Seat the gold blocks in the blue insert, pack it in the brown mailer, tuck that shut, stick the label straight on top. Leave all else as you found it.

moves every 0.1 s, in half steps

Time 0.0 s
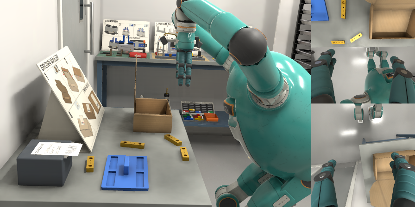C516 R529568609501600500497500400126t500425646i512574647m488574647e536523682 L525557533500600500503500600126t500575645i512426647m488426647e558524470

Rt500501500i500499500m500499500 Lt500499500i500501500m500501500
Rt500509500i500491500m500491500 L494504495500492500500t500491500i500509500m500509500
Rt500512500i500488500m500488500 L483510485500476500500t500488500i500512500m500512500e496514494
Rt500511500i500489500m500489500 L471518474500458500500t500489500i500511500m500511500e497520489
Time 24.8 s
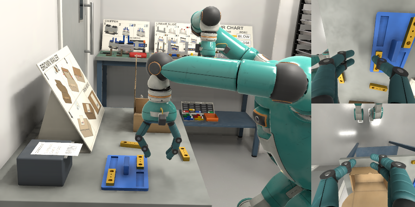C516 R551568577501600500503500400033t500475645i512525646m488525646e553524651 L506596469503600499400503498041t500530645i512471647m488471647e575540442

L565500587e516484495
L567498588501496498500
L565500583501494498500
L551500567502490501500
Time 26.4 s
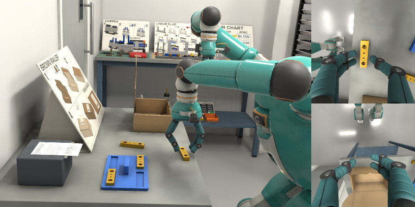C516 R551568577501600500503500400033t500475645i512525646m488525646e553524651 L526604497503600501401503488031t500524645i512476646m488477646e576538441

L500518500t500498500i500503500m500502500
L500516500t500490500i500510500m500510500
Lt500499500i500501500m500501500e498496504
Lt500500501i500502500m500501500
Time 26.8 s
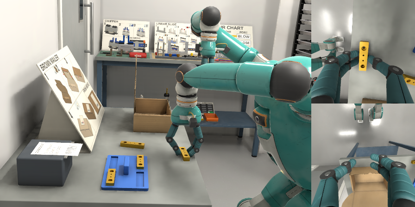C516 R551568577501600500503500400033t500475645i512525646m488525646e553524651 L526607496503600501401503488021t500519645i512482646m488482646e575539441

Lt500497501i500505500m500504500
Lt500497501i500504501m500504501
Lt500496500i500505500
Lt500499500i500501500m500500499
Lt500496498i500503498m500502498
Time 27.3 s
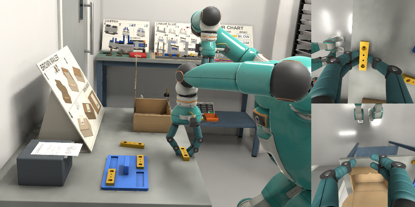C516 R551568577501600500503500400033t500475645i512525646m488525646e553524651 L526607497503600501401503488017t500518646i512484647m488484647e576539441

L500494500t500493497i500505498m500505498
L496486494t500491496i500507497m500506498
L480480474
L461482449t500493498
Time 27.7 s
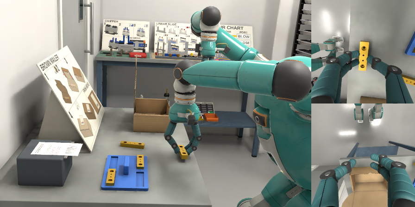C516 R551568578501600500503500400033t500475645i512525646m488525646e553524651 L523604493503600501401503488015t500517645i512485646m488484646e576538441

L446486430
L439492421500502500500
L436494420498506499500
L436494420498508499500
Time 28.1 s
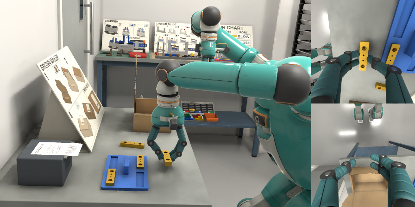C516 R551568577500600500503500400033t500475645i512525646m488525646e553524651 L512602478504600501401504490015t500517645i512485646m488484646e576540441

L438492419497508501500e483504511
L443490419499508502500e481498515
L448494426499506502500e476506517
L452502437497504501500e471510521
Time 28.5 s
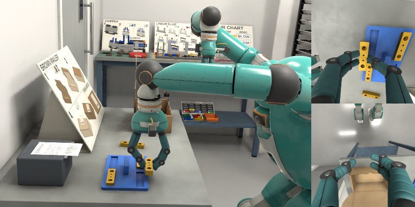C516 R551568577500600500503500400033t500475645i512525646m488525646e553524651 L499600460504600501400504495015t500517645i512485646m488484646e571541444

L464510457497504501500e476514517
L478512477e486508511
L491508491e493502505
L496502498e497502501
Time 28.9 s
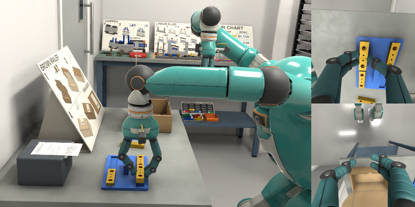C516 R551568577501600500503500400033t500475645i512525646m488525646e553524651 L494602454504600500400504497015t500517645i512485646m488484646e567543447

L498500499
hold
hold
hold
L499502502500498500500
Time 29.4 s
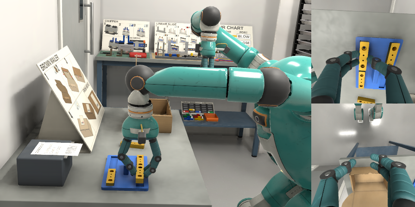C516 R551568577501600500503500400033t500475645i512525646m488525646e553523651 L494602454503600500400503497015t500517645i512485646m488484646e567544446

L501504503
L501506503500498500500
L502506501500496500500
L500508500
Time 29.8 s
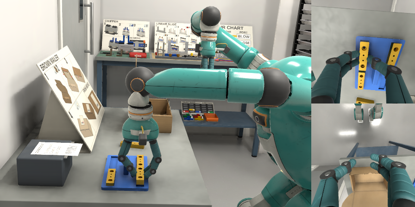C516 R551568577501600500503500400033t500475645i512525646m488525646e553523651 L494603454503600500400503495015t500517645i512485646m488484646e567544446

L500510500t500494498i500505499m500504499
L500508500t500498500i500502500m500501500
L500504500t500501500i500499500m500499500
Lt500503500i500498500m500498500
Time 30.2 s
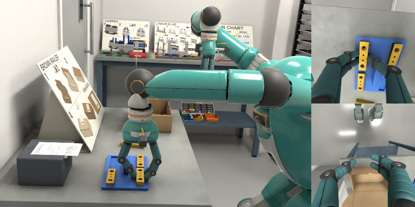C516 R551568578500600500503500400033t500475645i512525646m488525646e553523651 L494604454503600500400503495017t500517645i512484647m488483646e567544446

Lt500504500i500497500m500497500
L500498500t500505500i500496499m500496499
L500492500t500507501i500495500m500495500
L500486500
